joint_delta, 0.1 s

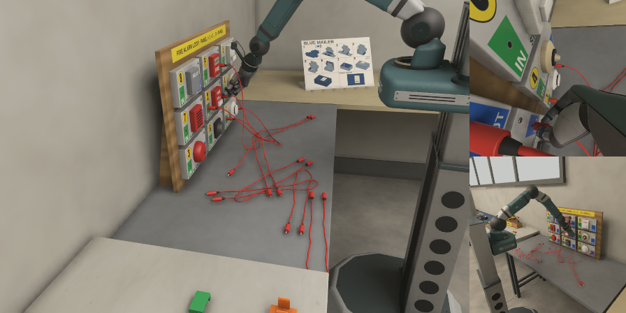R joints 8 51 93 7 105, 720 -68 1011, 61 50 -62, 1 -78 -62, 0, tips 15 37 124, 15 60 126, 7 45 63. Torso joints 796. Base. Camera 155 1236 1442, 34 -83 -45, -93 -36 -4

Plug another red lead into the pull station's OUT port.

R497503520443535500t503512496i502486495m500500500 B500500500
